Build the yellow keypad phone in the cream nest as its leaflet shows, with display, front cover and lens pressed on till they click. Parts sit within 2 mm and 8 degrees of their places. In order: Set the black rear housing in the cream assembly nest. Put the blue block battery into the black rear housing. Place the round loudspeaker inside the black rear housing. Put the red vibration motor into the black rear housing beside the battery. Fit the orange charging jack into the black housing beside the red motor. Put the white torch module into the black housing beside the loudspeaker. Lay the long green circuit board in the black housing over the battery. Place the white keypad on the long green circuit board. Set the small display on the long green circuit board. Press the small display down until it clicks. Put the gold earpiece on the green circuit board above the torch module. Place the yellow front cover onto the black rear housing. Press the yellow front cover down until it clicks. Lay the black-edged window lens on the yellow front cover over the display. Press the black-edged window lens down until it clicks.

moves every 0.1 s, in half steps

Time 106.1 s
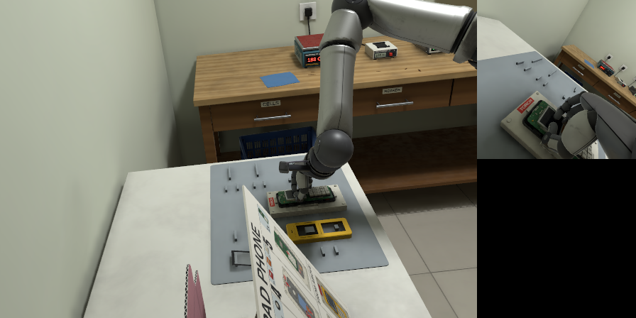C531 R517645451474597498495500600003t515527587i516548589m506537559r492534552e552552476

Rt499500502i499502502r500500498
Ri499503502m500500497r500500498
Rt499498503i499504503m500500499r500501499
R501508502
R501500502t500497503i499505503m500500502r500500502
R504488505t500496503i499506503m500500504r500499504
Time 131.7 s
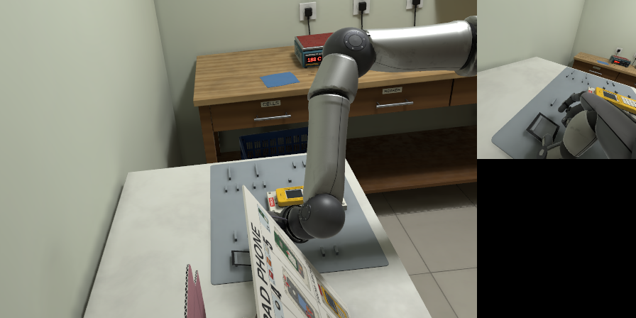C531 R490643410440580497494500600029t513511590i513568591m506537562r492534556e541563440

hold
R502498499
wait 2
R490516497
R482532498
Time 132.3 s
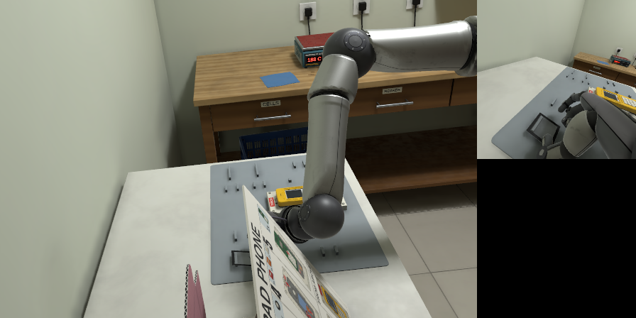C531 R490643410440580497494500600029t513511590i513568591m506537562r492534556e541563440

R480538497
R484534498
hold
hold
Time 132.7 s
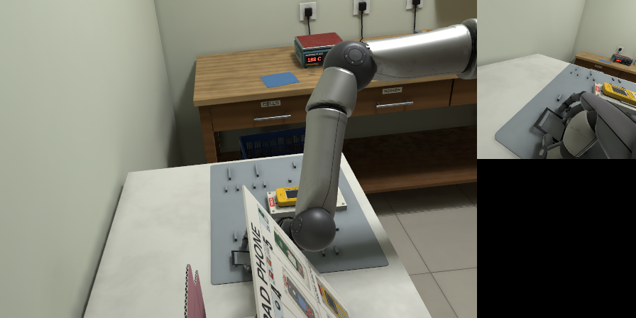C531 R486649410440580497494500600029t513511590i513568591m506537562r492534556e541568437

hold
R502500499
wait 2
Rt501505500i501495500
hold
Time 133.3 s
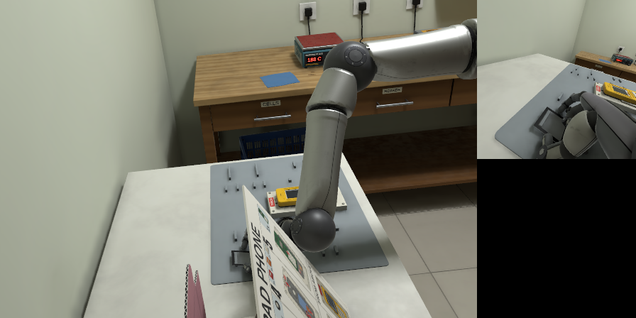C531 R486649410440580497494500600026t513513590i513566591m506537562r492534556e541568437

Ri500495500
Rt500503500i500496500
Rt499499500i500498500
Rt500502499i501496499m500500499r500500498
